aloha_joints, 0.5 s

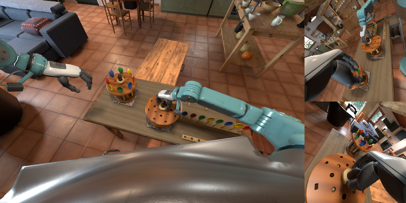R joints 30 42 -57 116 35 -59 19, 385 -111 247, 0 0 -100, 73 68 0, 41, tips 15 19 124, 22 75 125, 4 75 125. L joints 44 60 -34 112 91 -76 -28, 408 249 425, 0 0 -100, -39 92 0, 28, tips 15 -25 125, 22 -68 126, 4 -68 125. Torso joints 520. Base. Camera 87 -9 782, 52 -7 -85, -13 -99 0
[0.762, 1.051, -0.592, 1.960, 1.595, -1.330, -0.487, 0.29, 0.015, -0.025, 0.125, 0.022, -0.068, 0.126, 0.004, -0.068, 0.125, 0.532, 0.731, -1.003, 2.028, 0.616, -1.035, 0.338, 0.43, 0.015, 0.019, 0.124, 0.022, 0.075, 0.125, 0.004, 0.075, 0.125, 0.520, 0.000, 0.000, 0.000]

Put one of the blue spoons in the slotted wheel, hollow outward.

[0.762, 1.052, -0.592, 1.960, 1.595, -1.330, -0.487, 0.29, 0.015, -0.024, 0.125, 0.021, -0.068, 0.126, 0.004, -0.068, 0.125, 0.583, 0.751, -0.947, 2.136, 0.663, -1.166, 0.420, 0.43, 0.015, 0.019, 0.124, 0.022, 0.074, 0.125, 0.004, 0.075, 0.125, 0.520, 0.000, 0.000, 0.000]
